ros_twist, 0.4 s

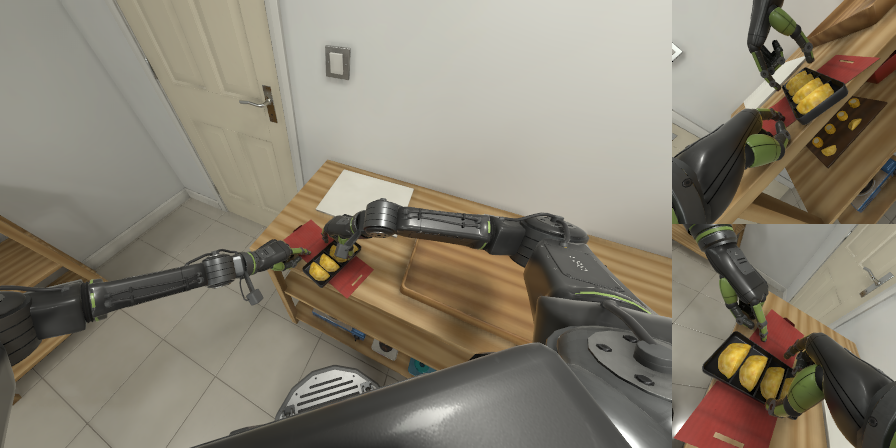R 449 -110 51, 1 1 -100, 83 56 1, 47, tips 15 4 124, 15 90 126, 7 43 74, -10 40 66, -21 39 59. L 462 32 -12, 15 -27 -95, -48 82 -31, 0, tips 32 -78 94, 29 -110 121, 5 -40 64, -10 -38 59, -22 -38 54. Base. Head -14 50. Camera 96 -19 593, 62 -15 -77, -24 -97 0

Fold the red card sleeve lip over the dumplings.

right_twist: {linear: {x: -0.044, y: -0.013, z: 0.000}, angular: {x: 0.11, y: 0.01, z: -0.02}}
right_gripper: {position: 0.024}
right_thumb: {thumb_x: 0.004, thumb_y: 0.040, thumb_z: -0.033}
right_index: {index_x: 0.002, index_y: -0.042, index_z: -0.045}
right_middle: {middle_x: 0.000, middle_y: 0.000, middle_z: 0.000}
right_ring: {ring_x: 0.000, ring_y: 0.000, ring_z: 0.000}
right_little: {little_x: 0.000, little_y: 0.000, little_z: 0.000}
left_twist: {linear: {x: 0.000, y: 0.000, z: 0.000}, angular: {x: 0.00, y: 0.00, z: 0.00}}
left_gripper: {position: 0.000}
left_thumb: {thumb_x: 0.000, thumb_y: 0.000, thumb_z: 0.000}
left_index: {index_x: 0.001, index_y: 0.001, index_z: -0.002}
left_middle: {middle_x: 0.000, middle_y: 0.000, middle_z: 0.000}
left_ring: {ring_x: 0.000, ring_y: 0.000, ring_z: 0.000}
left_little: {little_x: 0.000, little_y: 0.000, little_z: 0.000}
cmd_vel: {linear: {x: 0.000, y: 0.000}, angular: {z: 0.000}}
head: {pan: 0.00, tilt: 0.00}
